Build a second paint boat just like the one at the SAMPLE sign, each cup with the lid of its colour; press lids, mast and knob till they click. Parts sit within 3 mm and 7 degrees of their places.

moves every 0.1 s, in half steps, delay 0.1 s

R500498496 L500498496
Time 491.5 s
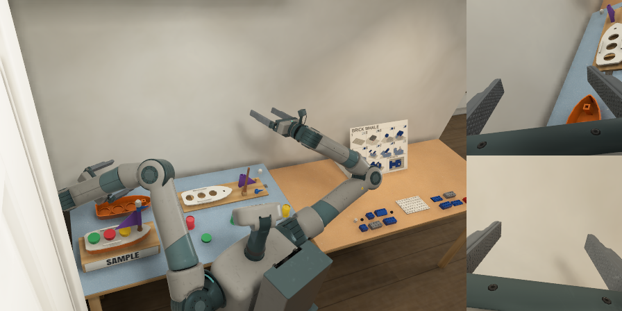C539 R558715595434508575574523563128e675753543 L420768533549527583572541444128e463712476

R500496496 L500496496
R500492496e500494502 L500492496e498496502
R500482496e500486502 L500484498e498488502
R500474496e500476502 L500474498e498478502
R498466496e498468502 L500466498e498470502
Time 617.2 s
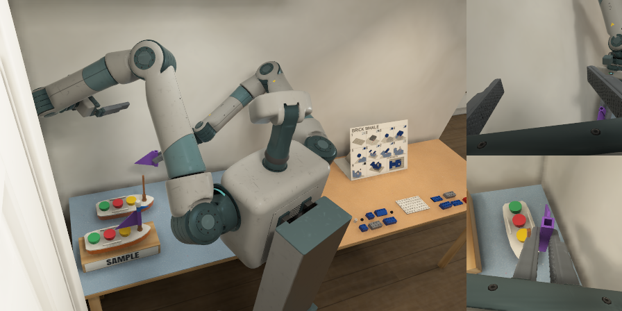C539 R445762553425566497496500600014e558666583 L420670533549528583572541444128e463613477

R446478464500448500500
R454510469500456500500
R466544475500466500500
R479564484
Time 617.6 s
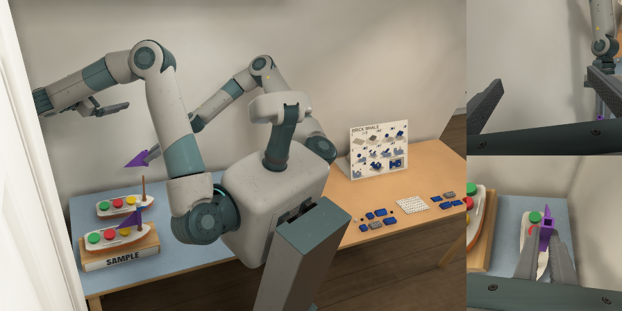C539 R437760549428566479472500596014e551661579 L419670533549528583572541444128e463613477

R491562491500490502500
R498540496
R502520498
hold
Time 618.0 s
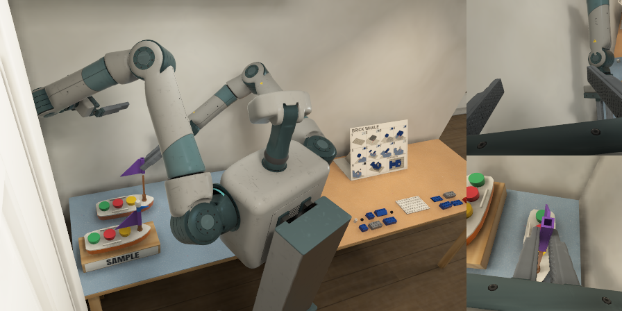C539 R435770547430565472464500593014e547671579 L419670533549528583572541444128e463613477

hold
hold
hold
hold
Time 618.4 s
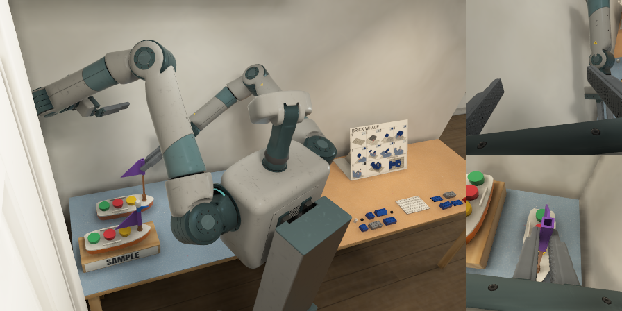C539 R435770547429565472464500593014e547671580 L419670533549528583572541444128e463613477

R502502498
R502508498500500498500
R500512498
R500514498500498498500
R500514498
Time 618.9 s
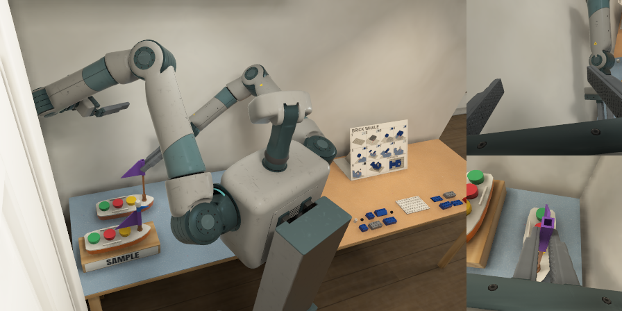C539 R435771547430566472463500593014e546672579 L420670533549528583572541444128e463613477

R500514498
R502514498
R502510498
hold
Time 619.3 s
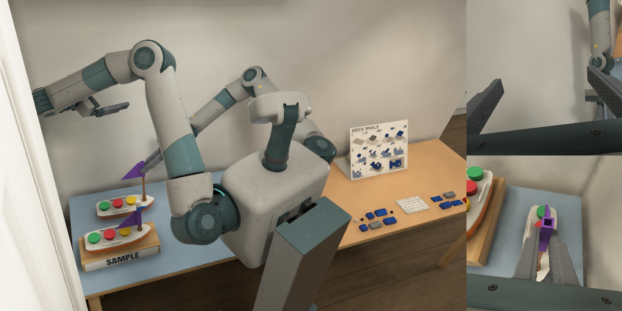C539 R434774547430566472463500593014e545673579 L419670533549528583572541444128e463613477

hold
hold
R502520498
R502544498
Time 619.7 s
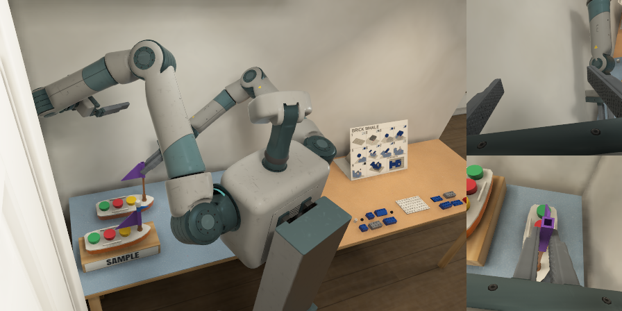C539 R434775547430566472463500593014e545675579 L419670533549527583572541444128e463613477

R502570498
R500586498
R502594498
R502594498
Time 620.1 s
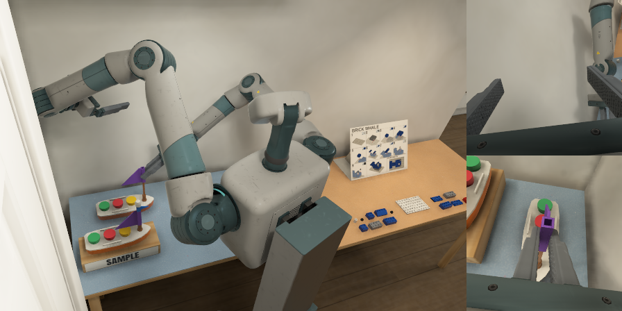C539 R434785547431566472463501593014e545686579 L419670533549528583572541444128e463613477

R502584498
R502572498
R502552498
R502536498
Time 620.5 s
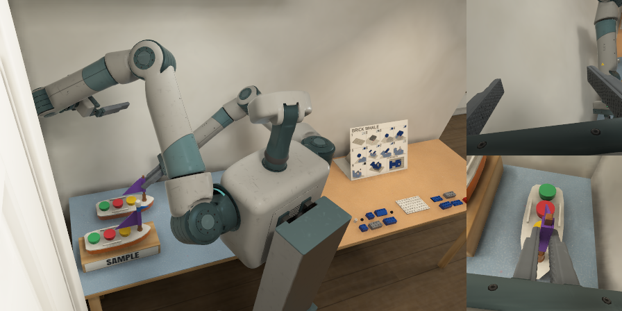C539 R434797547430566471463501593014e545696579 L419670533549528583572541444128e463613477

R502520498
hold
hold
hold
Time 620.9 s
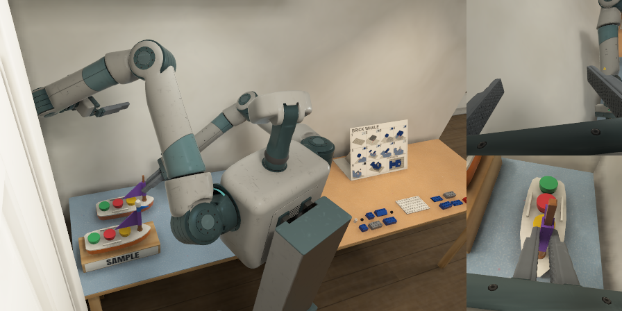C539 R434802547430566472463500593014e545701578 L419670533549528583572541444128e463613477

hold
hold
hold
R500502498
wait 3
R502502496500500500533
hold
hold
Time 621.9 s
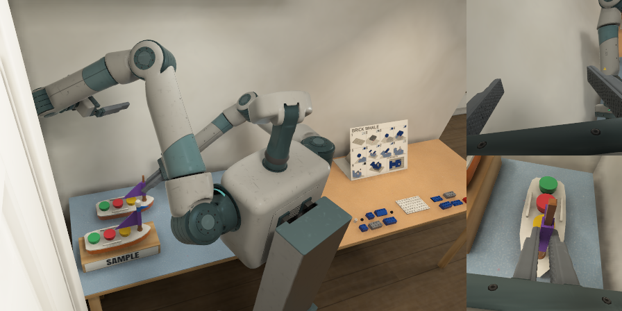C539 R435803547430566472463500593038e545701578 L420670533549528583572541444128e463613477

R500496498
R512488503
R529474510
R553458518
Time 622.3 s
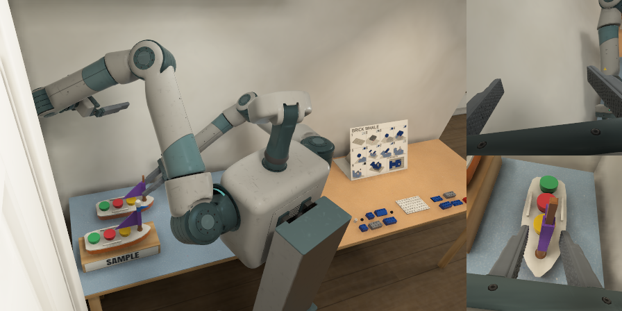C539 R435802547430566472463500593047e546700579 L419670533549527583572541444128e463613477

R570440525
R592446529
R612470532
R630498531500500500489
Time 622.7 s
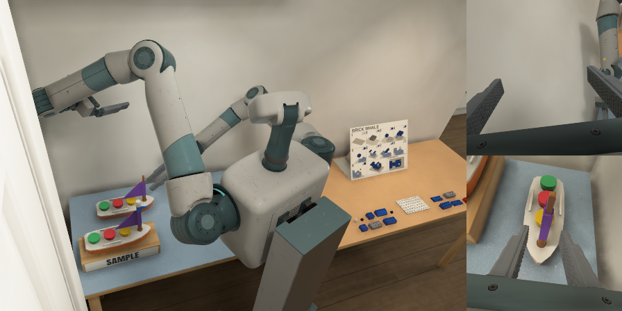C539 R444795550430566472463500593047e554694583 L419670533549527583572541444128e463613477

R638514532
R642520532
R644522532
R644524532
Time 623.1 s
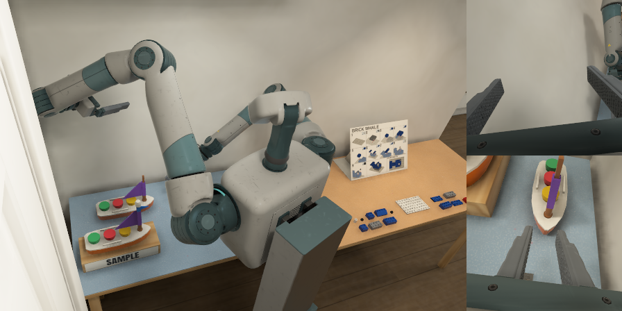C539 R467796556430566472463500593036e579695589 L420670533549528583572541444128e463613477

R644524532500500498500
R642522532
R642522532
R644524530e621506487
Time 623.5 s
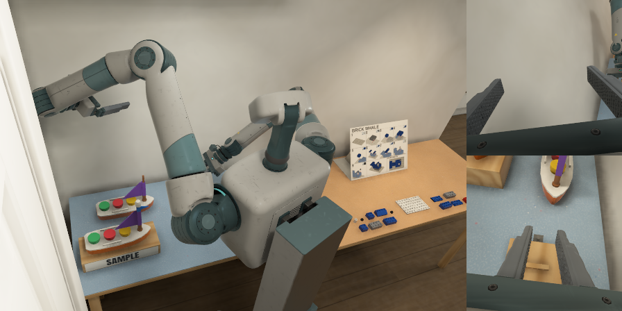C539 R489800562430566473464500593036e600696589 L420670533549528583572541444128e463613477

R644524530
R642524530
R642522532
R642524532
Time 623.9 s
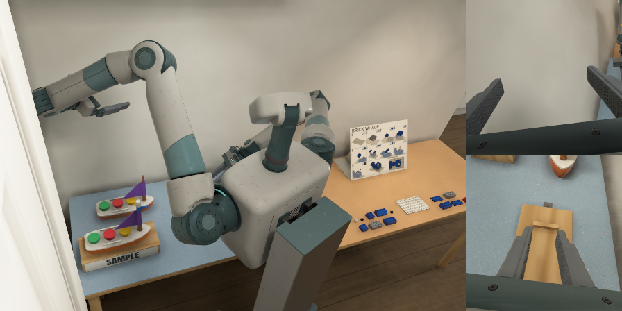C539 R509804567430566473463500593036e615697586 L420670533549528583572541443128e463614476

R642522532
R642522532e610512454
R642522532e606514449
R644524532e594514451
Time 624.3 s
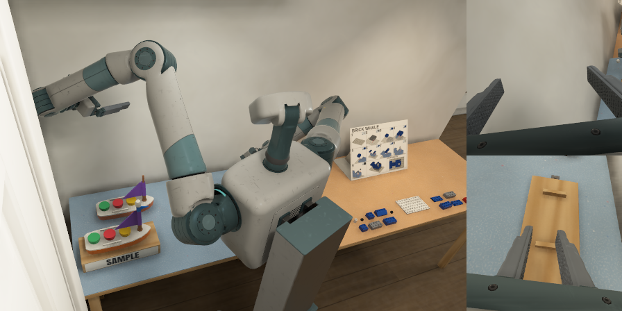C539 R534808573430566473463500593036e638699578 L420670533549528583572541444128e463614476

R644524532e582506454
R642522532e569500459
R636520530e557500464
R616524526e538502475
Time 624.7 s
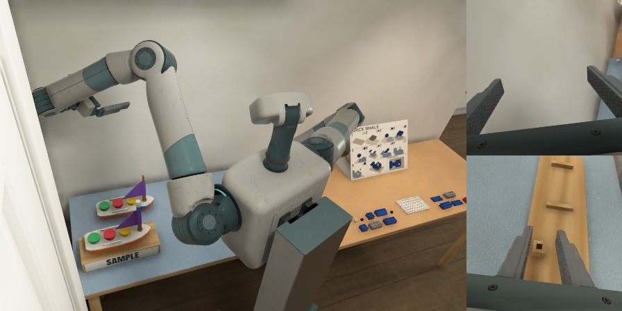C539 R556812578430566472463500593036e650699571 L420670533549528583572541444128e463614476

R587530518
R553528512
R528520504
hold
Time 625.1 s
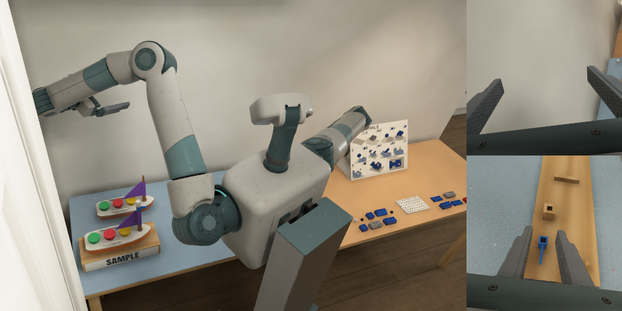C539 R570817582430566472463500593036e653701569 L420670533549528583572541444128e463614476

hold
R500498498
hold
hold
hold
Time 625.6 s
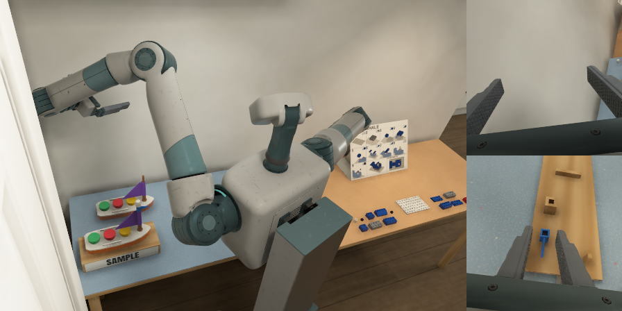C539 R571817582430566472463500593036e653701569 L420670533549528583572541444128e463614476

hold
R496496498
hold
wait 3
R490512493
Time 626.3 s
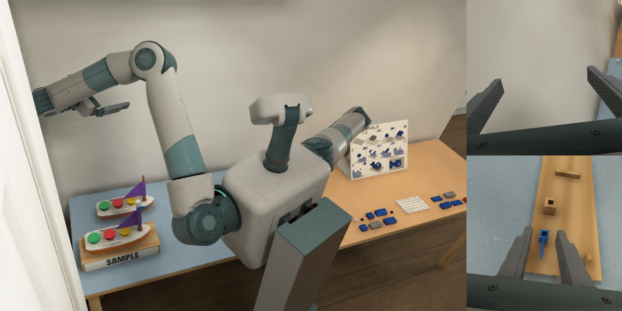C539 R570817582430566472463500593036e653701569 L420670533549528583572541444128e463614476

R481526491502502500500
R475534488
R477534490
R484522493
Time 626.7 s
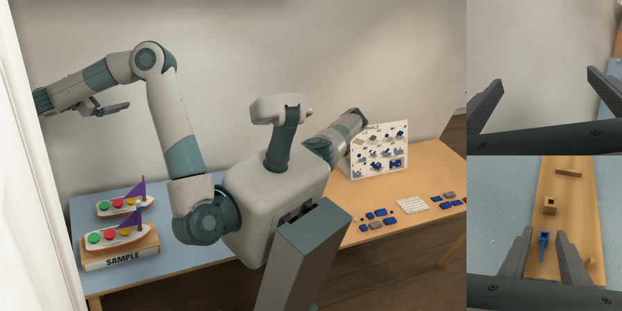C539 R567822581430566473464500593036e650704571 L420670533549528583572541444128e463614476

R490512493500500498500
hold
hold
hold
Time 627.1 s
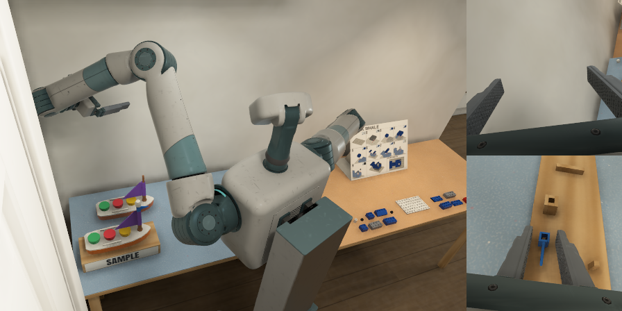C539 R566824581431567473464500593036e648705571 L420670533549528583572541444128e463614476

R500496498500500500471
hold
hold
R500498498
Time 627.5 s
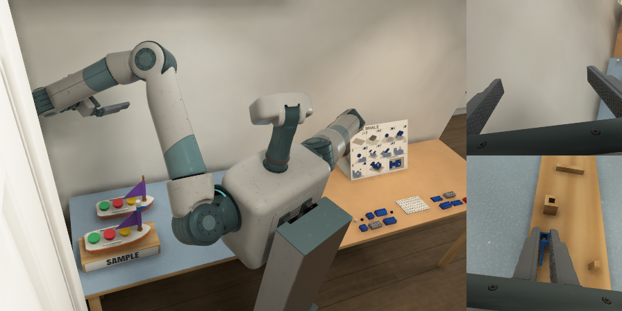C539 R566823581431567473464500593014e648705571 L420670533549528583572541444128e463614476

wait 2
R498476498
R498454498
R492428495
R482416493
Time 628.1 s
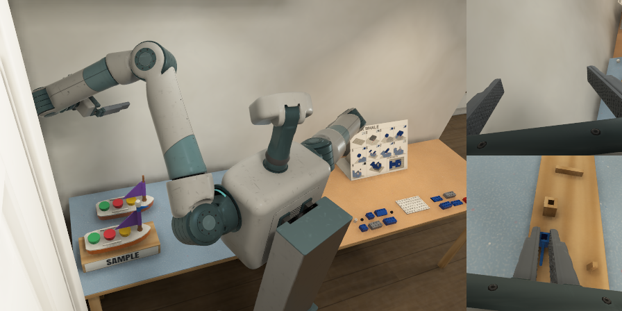C539 R566821581431567473464500593014e650704571 L420670534549528583572541444128e463614476

R447420482
R410430473
R380442467
R366448464
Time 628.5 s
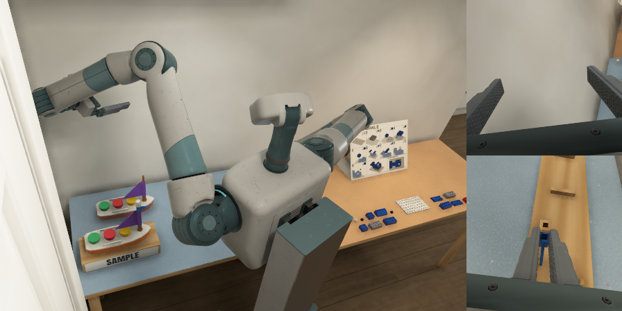C539 R560809579431567473464500593014e653697570 L420670533549528583572541444128e463614476

R362452462
R363452460
R361452460
R363452460
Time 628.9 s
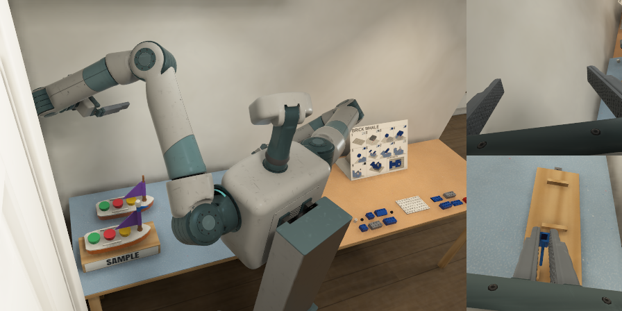C539 R536801573431567473464500593014e640695578 L420670534549528583572541444128e463614476

R360452462
R360452462500498502500
R360454462
R363454460
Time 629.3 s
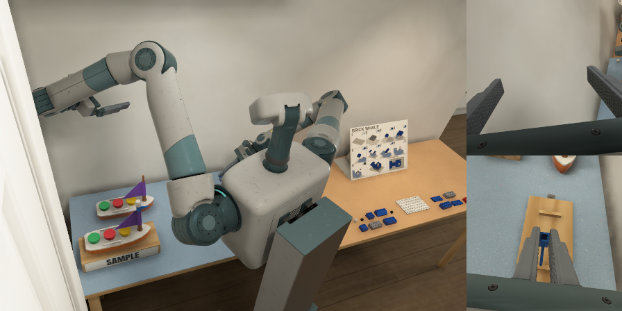C539 R515794568431567473463500593014e622691585 L420670533549528583572541444128e463614476

R363454460
R363452460
R363454460
R360452462
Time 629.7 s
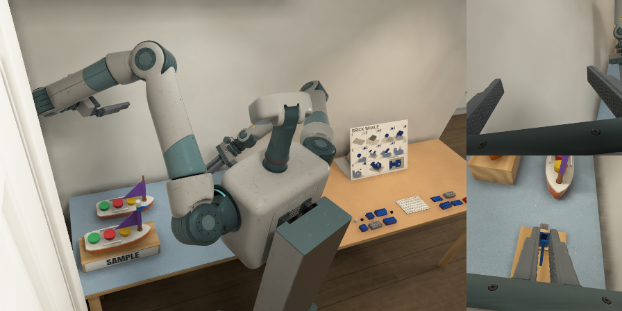C539 R493788562431566472463500593014e600684590 L420670533549528583572541444128e463614476

R360454462
R362454462
R363454460
R363454460
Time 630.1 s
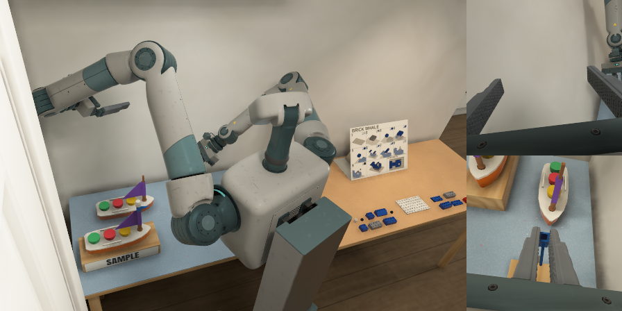C539 R471781556431567472463500593014e577678589 L420670533549528583572541444128e463614476

R361452460
R362454462
R368462462
R380472465
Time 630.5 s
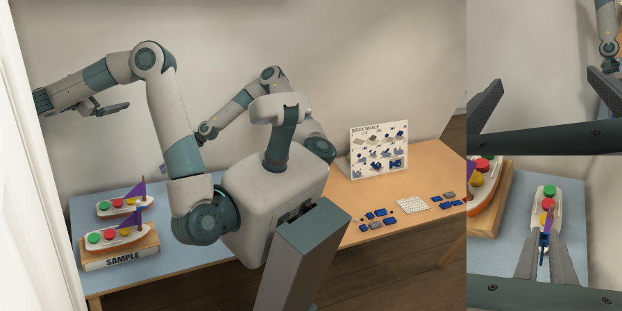C539 R450774551431567472463500593014e557672584 L420670533549528583572541444128e463614476

R410496473
R441514482500500500500
R471520490
hold
